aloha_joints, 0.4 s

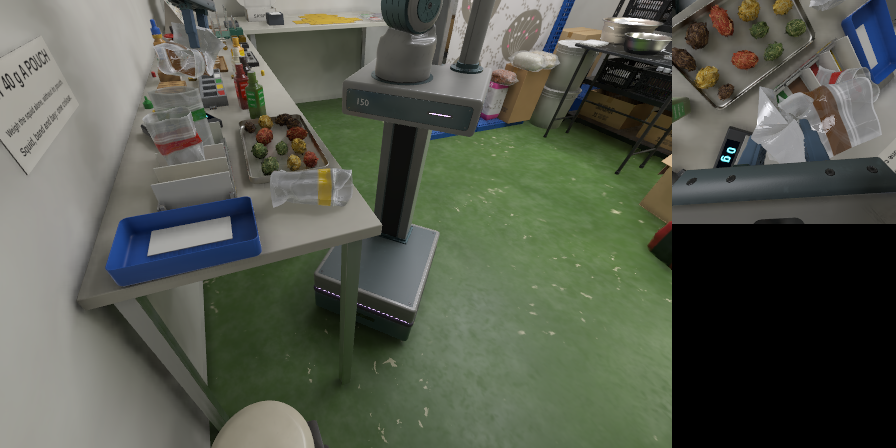R joints 35 35 -44 99 45 69 -20, 321 -431 1076, 27 18 -95, 93 20 30, 37. Torso joints 602. Base. Camera 938 211 1236, -68 -31 -66, -42 91 0
[0.615, 0.608, -0.767, 1.735, 0.783, 1.204, -0.356, 0.34, 0.602, 0.000, 0.000, 0.000]

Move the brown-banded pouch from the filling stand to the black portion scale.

[0.693, 0.698, -0.716, 1.552, 0.656, 1.315, -0.553, 0.33, 0.602, 0.000, 0.000, 0.000]
